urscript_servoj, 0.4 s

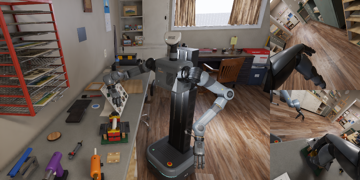R joints 33 55 -25 115 91 -80 -34, 508 -141 916, -3 1 -100, 10 100 1, 17, tips 16 30 124, 25 64 124, 6 62 125, -14 43 56. L joints -52 36 -9 116 -21 -43 83, 241 435 634, 0 0 -100, -71 -70 0, 96, tips 17 13 122, 29 -106 123, 6 -107 125, -18 -107 121. Torso joints 605. Base. Camera 1058 924 1568, -51 -76 -41, -82 57 -4
servoj([0.5720, 0.9540, -0.4298, 2.0061, 1.5951, -1.4036, -0.5978]) # right
rq_move(211) # right
set_thumb([0.016, 0.030, 0.124]) # right
set_index([0.025, 0.064, 0.124]) # right
set_middle([0.006, 0.062, 0.125]) # right
set_ring([-0.014, 0.043, 0.056]) # right
servoj([-0.9112, 0.6357, -0.1623, 2.0221, -0.3643, -0.7463, 1.4555]) # left
rq_move(0) # left
set_thumb([0.017, 0.013, 0.122]) # left
set_index([0.029, -0.106, 0.123]) # left
set_middle([0.006, -0.107, 0.125]) # left
set_ring([-0.018, -0.107, 0.121]) # left
set_torso([0.605])
set_base([0.000, 0.000, 0.0000])

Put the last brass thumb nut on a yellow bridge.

servoj([0.6948, 0.7908, -0.5932, 1.8554, 1.4445, -1.3376, -0.5790]) # right
rq_move(250) # right
set_thumb([0.020, 0.058, 0.113]) # right
set_index([0.024, 0.049, 0.119]) # right
set_middle([0.006, 0.048, 0.119]) # right
servoj([-0.9134, 0.6350, -0.1619, 2.0235, -0.3658, -0.7448, 1.4562]) # left
set_base([0.000, 0.000, -0.0002])
